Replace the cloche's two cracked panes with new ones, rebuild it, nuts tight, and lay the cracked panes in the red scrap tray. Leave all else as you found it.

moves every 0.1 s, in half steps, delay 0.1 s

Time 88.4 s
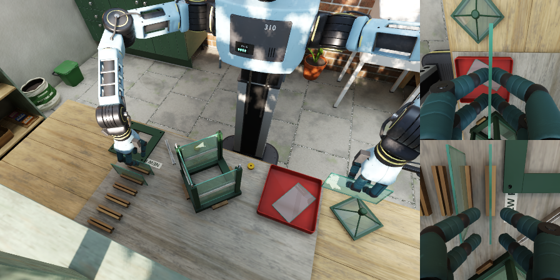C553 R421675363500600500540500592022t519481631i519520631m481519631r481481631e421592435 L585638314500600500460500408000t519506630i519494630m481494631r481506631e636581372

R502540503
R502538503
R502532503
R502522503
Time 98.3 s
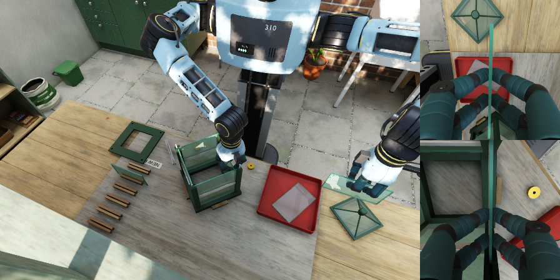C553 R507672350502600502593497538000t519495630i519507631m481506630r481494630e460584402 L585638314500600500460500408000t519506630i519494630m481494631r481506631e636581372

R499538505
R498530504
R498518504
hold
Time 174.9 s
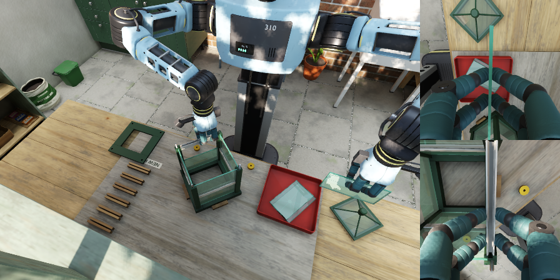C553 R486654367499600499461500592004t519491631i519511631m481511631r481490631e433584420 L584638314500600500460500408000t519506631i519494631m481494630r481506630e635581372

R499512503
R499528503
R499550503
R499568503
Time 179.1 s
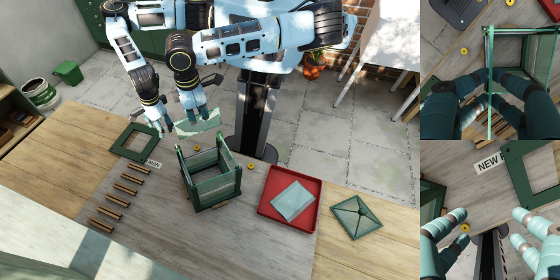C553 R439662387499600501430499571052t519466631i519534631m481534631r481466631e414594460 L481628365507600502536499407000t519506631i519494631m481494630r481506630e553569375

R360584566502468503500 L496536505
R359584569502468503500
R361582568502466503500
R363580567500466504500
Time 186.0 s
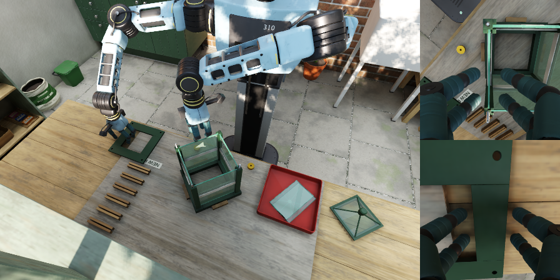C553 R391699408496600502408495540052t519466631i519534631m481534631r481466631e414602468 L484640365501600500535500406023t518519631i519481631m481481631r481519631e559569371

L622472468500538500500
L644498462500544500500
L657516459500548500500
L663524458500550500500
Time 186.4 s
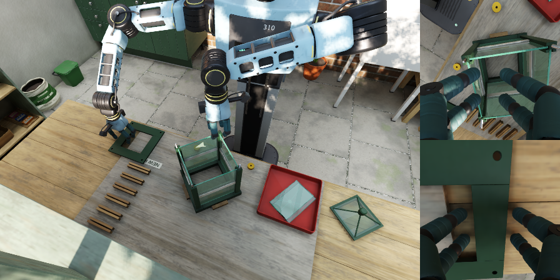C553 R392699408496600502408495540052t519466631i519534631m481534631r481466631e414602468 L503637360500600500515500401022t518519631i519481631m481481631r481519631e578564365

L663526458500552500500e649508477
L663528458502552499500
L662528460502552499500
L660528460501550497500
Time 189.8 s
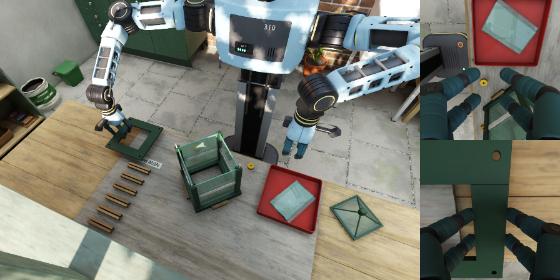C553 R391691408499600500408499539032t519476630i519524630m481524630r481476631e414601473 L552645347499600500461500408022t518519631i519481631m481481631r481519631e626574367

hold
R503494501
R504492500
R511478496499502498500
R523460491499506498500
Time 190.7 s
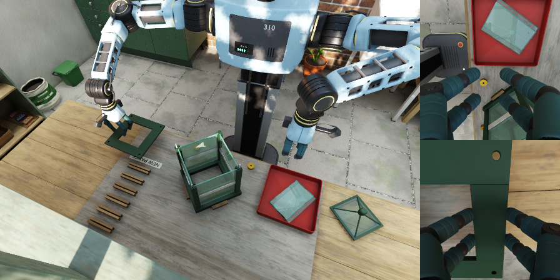C553 R398679405500600500411500545032t519476630i519524630m481524630r481476631e415599476 L552645347499600500461500408022t518519631i519481631m481481631r481519631e625574367

R582346461499520498500
R585342459501520497500
R587340458501522497500
R592346455501522497500e496462458
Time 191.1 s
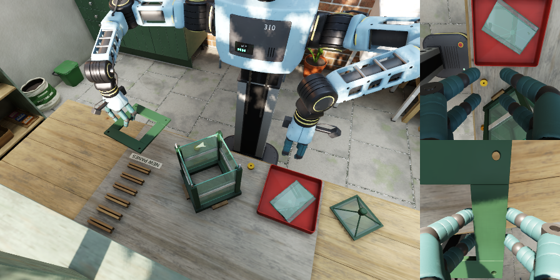C553 R410656399499600500416500554032t519476630i519524630m481524630r481476631e415597475 L552646347500600500461500408022t518519631i519481631m481481631r481519631e625574367

R605358450499526498500e495458445
R620374444499528498500e498450429
R636402436499532498500e502446413
R649430429500536496500
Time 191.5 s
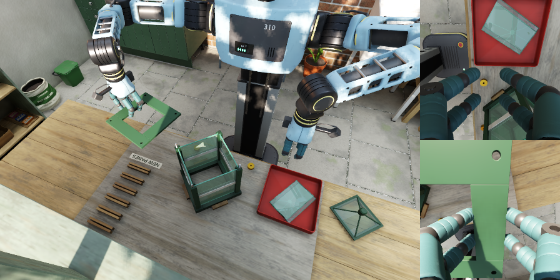C553 R426637391499600500424499565032t519476630i519524630m481524630r481476631e414590466 L552646347500600500461500408022t518519631i519481631m481481631r481519631e625574367

R657458424500540496500
R662478421498540497500 L503498501
R666490419499540498500
R667496421498540497500m500471488r500531486e549460367
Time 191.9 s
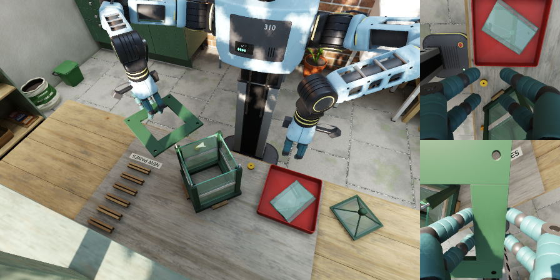C553 R449632379499600501439499579032t519476630i519524630m481524630r481476631e418583448 L552646347500600500461500408022t518519631i519481631m481481631r481519631e625574367

R660500425498540497500e560464370
R650506431498536497500e565470381 Le496494500
R623516444496530498500
R596530458496524498500
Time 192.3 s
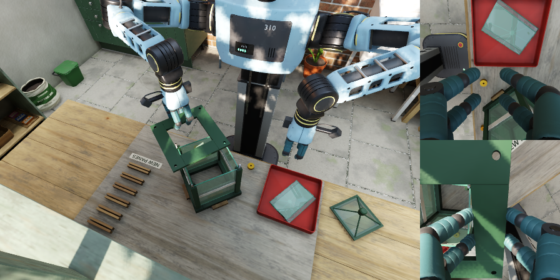C553 R472633369499600501456498590032t519476630i519524630m481524630r481476631e427578430 L553646347500600500461500408022t518519631i519481631m481481631r481519631e625573367

R564542471496516498500
R541550483496510498500
R524550490496506498500
R514546496
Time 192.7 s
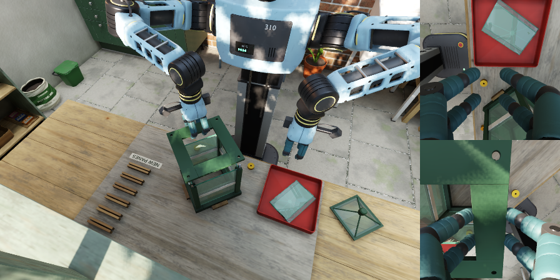C553 R480641365500600501462499593032t519476630i519524630m481524630r481476631e431579423 L553646347499600500461500408022t518519631i519481631m481481631r481519631e625573367

R509532499
hold
hold
R499498503
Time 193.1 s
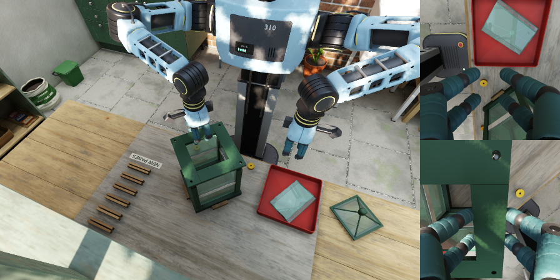C553 R482645364500600501463499593032t519476630i519524630m481524630r481476631e432581422 L553645347499600500461500408022t518519631i519481631m481481631r481519631e625573367

hold
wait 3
R498496504
hold
hold
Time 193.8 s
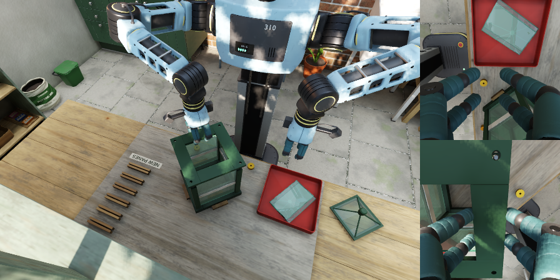C553 R481645364500600501463500593032t519476630i519524630m481524630r481476631e431581422 L553646347499600500461500408022t518519631i519481631m481481631r481519631e625573367

hold
hold
R499498503496500500500
R502500503
R502504503493500500500
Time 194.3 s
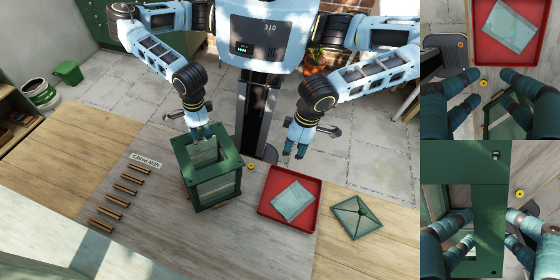C553 R481645364500600500463500593032t519476630i519524630m481524630r481476631e431581422 L553645347499600500461500408022t518519631i519481631m481481631r481519631e625573367

R503508505
R502510503
R502512503
R499512503
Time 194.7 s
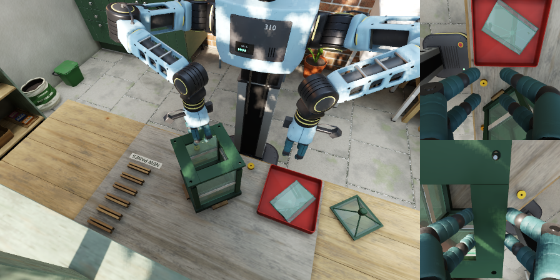C553 R481647365500600498463502593032t519476630i519524630m481524630r481476631e431582423 L553645347499600500461500408022t518519631i519481631m481481631r481519631e625573367

R500512504
R500510504
R502510503
R501510502
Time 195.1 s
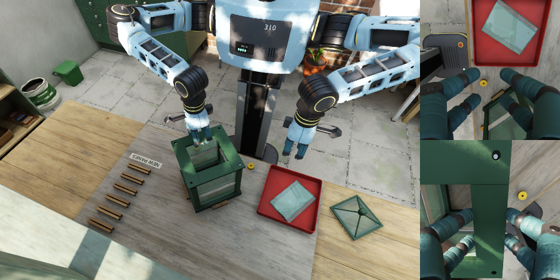C553 R481649365500600498463501593032t519476630i519524630m481524630r481476631e431583422 L553646347499600500461500408022t518519631i519481631m481481631r481519631e625573367

R501512502
R501512502
R499510503
R499510503
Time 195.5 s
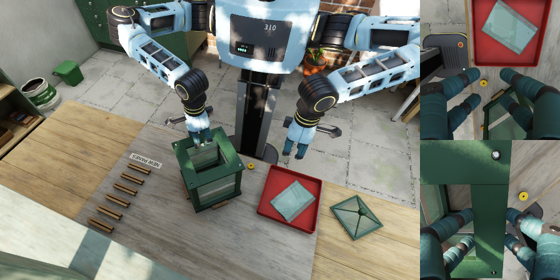C553 R481652365500600498463502593032t519476630i519524630m481524630r481476631e431584422 L553645347499600500461500408022t518519631i519481631m481481631r481519631e625573367

hold
hold
hold
hold
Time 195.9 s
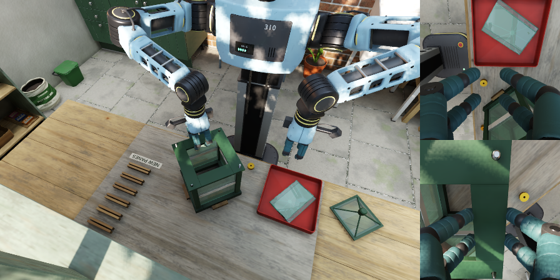C553 R481653365500600498463502593032t519476630i519524630m481524630r481476631e431584422 L553645347499600500461500408022t518519631i519481631m481481631r481519631e625573367

R502502503500500500500t500510497i500485495m500485495r500517494 L492514510500498500500t500508500i500492500m500492500r500508500
Rt500499500i500499500m500499500r500499500 L480530517500496500500
Rt500498500i500502500m500502500r500498500 L462556527500492500500
R499498503t500496500i500504500m500504500r500496500 L446578534500488500500
R498484501t500493500i500509500m500509500r500493500 L430602543500484500500
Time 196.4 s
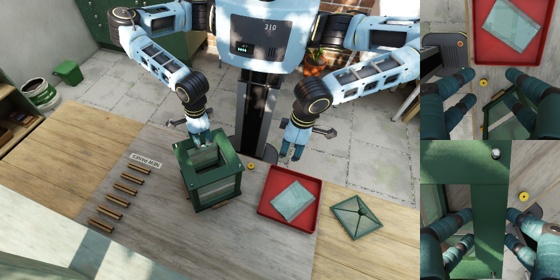C553 R482653365500600499463501593036t519473630i519526631m481525630r481473631e431585422 L549650349500600500463500407037t518526631i519474631m481474631r481526631e620574364

R499462503t500491500i500509500m500509500r500492500 L419618552500482500500
R499436505500496500500t500494500i500506500r500494500 L412628559500480500500e373538458
R498416513500490500500r500497500e498464517 L411630562498480501500e366548465
R496416528500472500500t500500501m500501501 L416622559499480503500e372554475
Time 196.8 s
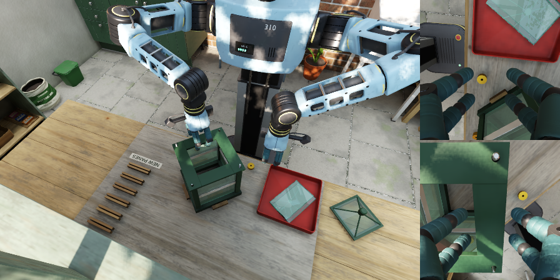C553 R481647365500600498462502592052t519465630i519533631m481534630r481466631e431582423 L537668356501600500472501404038t518527631i519473631m481473631r481527631e602579357

R492428546500454500500 L426608552499482503500
R489458564500432500500 L443584541499486503500
R486486578502418499500 L459562529499490503500
R483508586503408501500 L476538519
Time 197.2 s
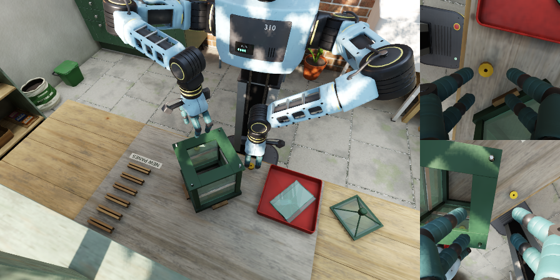C553 R480637371501600498441502581052t519466631i519534631m481534631r481466631e427579430 L526684363501600500481500402038t518527631i519473631m481473631r481527631e587586355

R483528589503404501500
R484558588503404501500
R487590584503410501500e468544551 L499502503
R489622569501426502500e474552539
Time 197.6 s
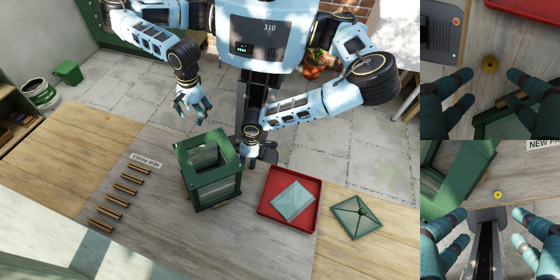C553 R477642384501600499410501543052t519466631i519534631m481534631r481466631e421584439 L524688364500600500483500402038t518527631i519473631m481473631r481527631e585588355

R493646551501446502500e486556515
R498658532500468500500e495564496
R501662518e502562480
R502650511
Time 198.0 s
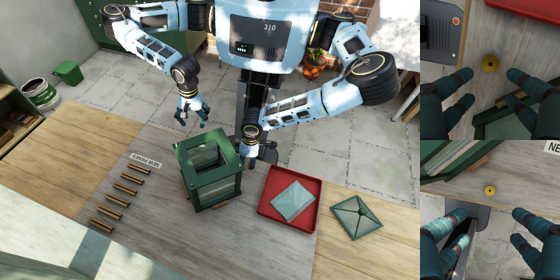C553 R475664392500600500401500515052t519466631i519534631m481534631r481466631e419593440 L523688364500600500483500402038t518527631i519473631m481473631r481527631e585588355

R501632506
R502604503
R502576503498500501500
R502546503
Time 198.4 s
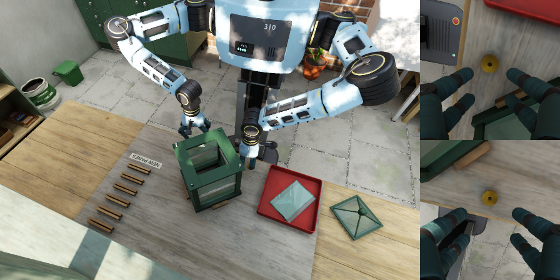C553 R475684392501600500401500514052t519466631i519534631m481534631r481466631e420600436 L524688364500600500483500402038t518527631i519473631m481473631r481527631e585588355

hold
hold
hold
hold
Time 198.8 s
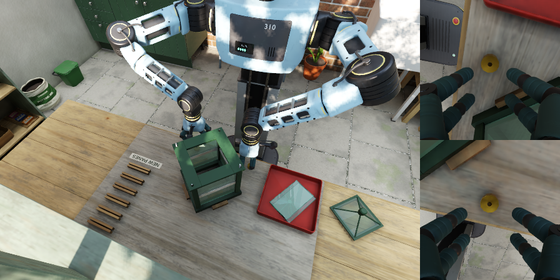C553 R475688392500600500401500513052t519466631i519534631m481534631r481466631e420602436 L524688364500600500483500402038t518527631i519473631m481473631r481527631e585588355

hold
hold
R503498501
R504498500 L501498502
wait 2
R503500501
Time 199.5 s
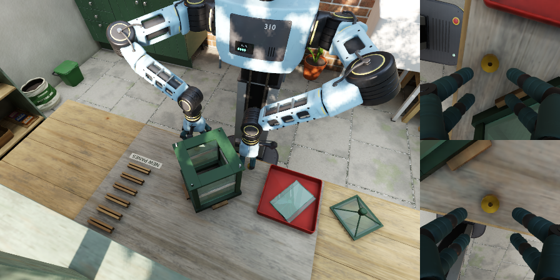C553 R475688392500600500401500514052t519466631i519534631m481534631r481466631e420602436 L523688364500600500483500402038t518527631i519473631m481473631r481527631e585588355

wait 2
R501512502t500505500i500495501m500495500r500505501 L501512502
R499524503r500505501 L501524502
R499534503t500505500m500495500r500505500 L501536502
R499538503t500502500i500498500m500498500r500502500 L501540502500502500500e492536498
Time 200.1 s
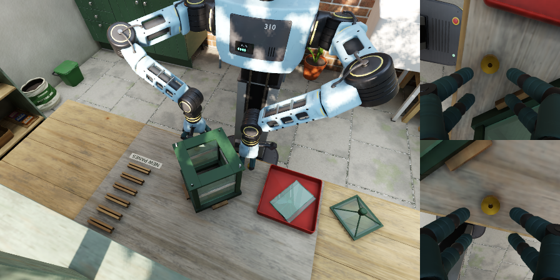C553 R475691392500600500401500514043t519470631i519530631m481530631r481470632e421603435 L523690364500600500483500402038t518527631i519473631m481473631r481527631e584589355

R501536502500498500500t500507499i500490498m500489498r500511498 L501538502e496540498
R501532502t500501500i500498500m500498500r500502500 L502534503e501540497
Rt500509498i500487497m500487497r500513497 L504522502e503528498
R501510502t500499500i500503500m500503500r500497500 Le502516499
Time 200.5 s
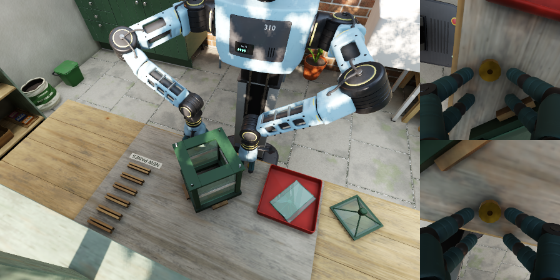C553 R475696392500600500401500513034t519474631i519524631m481524631r481476631e422606434 L523696364500600500482500402038t518527631i519473631m481473631r481527631e584595354

L503504501
Ri500506501m500506501r500494501 L501502502
hold
L501500502
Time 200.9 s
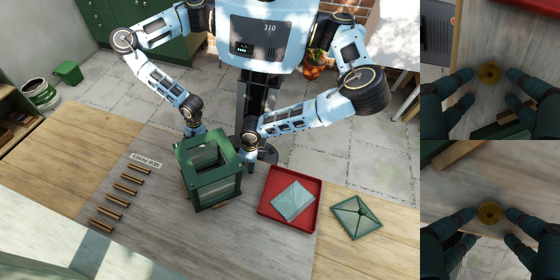C553 R475697392500600500401500513037t519473631i519527631m481527631r481473631e422606434 L523697364500600500482500402038t518527631i519473631m481473631r481527631e584596354

Rt500506500i500495500m500495500r500505500 Lt500495500i500506500m500506500r500495500
Rt500511500i500489500m500489500r500511500 Lt500489500i500512500m500512500r500488500
Rt500508500i500492500m500491500r500509500 Lt500489500
Rt500503499i500494499m500494499r500506499 Lt500497500i500505499m500505499r500495499
Rt500506497i500489496m500490496r500510496 Lt500494498i500511496m500510497r500490497
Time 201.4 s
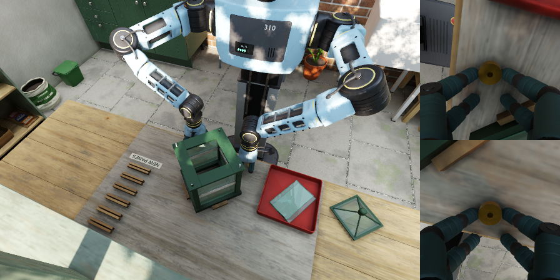C553 R475697392500600500401500513023t519481631i519520631m481518631r481482631e422606434 L523697364500600500482500402022t518519631i519480632m481482631r481518631e584596354

Rt500511495i500482493m500484493r500516493 Lt500489495i500519492m500515493r500485493
Lt500488495i500519492m500516493r500484493
Rt500512496i500482493m500489496r500511496 L501498502t500487495i500520492m500512495r500488495
R501494502 L501494502
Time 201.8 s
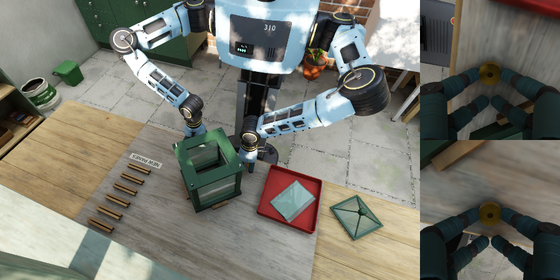C553 R475697392500600500401500513020t519482630i519518630m481506626r481494626e422606434 L523697364500600500482500402020t518518630i519482631m481494626r481506626e584596354

R501480502 L501480502t500488496
R501460502i500481493 L501460502
R503430501e491466512 L503430501
R503400501e490450515 L503400501
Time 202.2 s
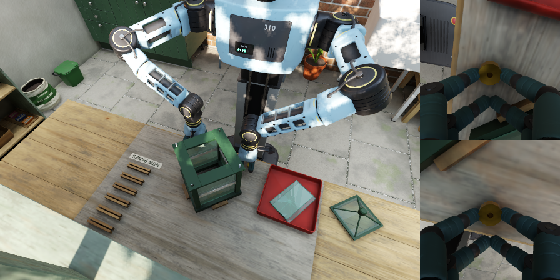C553 R475694392500600500401500513019t519483630i519518630m481506626r481494626e421604435 L523694364500600500482500402020t518518630i519482631m481494627r481506626e585593354

R503370501 L503368501500498500500
R502348499500496500500 L502348499500494500500
R498336492500486500500 L498334492500486500500
R493332483500472500500 L493330483499472498500
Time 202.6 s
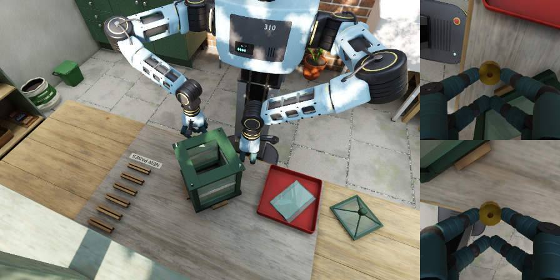C553 R475675392500600499401501512019t519483630i519518630m481506626r481494626e419595440 L523674364499600500483500401020t518518630i519482631m481494627r481506626e592582356

R485340470501450502500 L488338468502452499500
R477352458503430501500 L483350455502432499500
R474380448503416501500e510456489 L478378443502416499500
R472408440502406499500e512468481 L475406438500406500500
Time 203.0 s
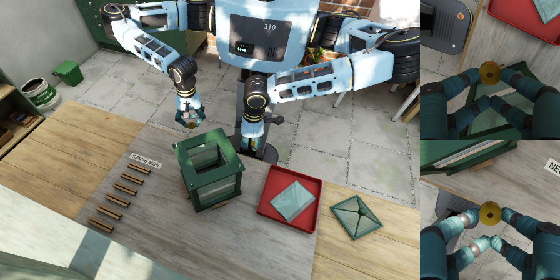C553 R472651387500600499401500487019t519483630i519518630m481506626r481494626e419587441 L521650359500600500508500400020t518518630i519482631m481494627r481506626e595573358

R471436438500402500500e514478476 L473430435500402500500
R468452438500400500500 L472446433500400500500
R468460438500400500500 L474454432500400500500
R468464438500400500500 L475458434500400500500e459482510
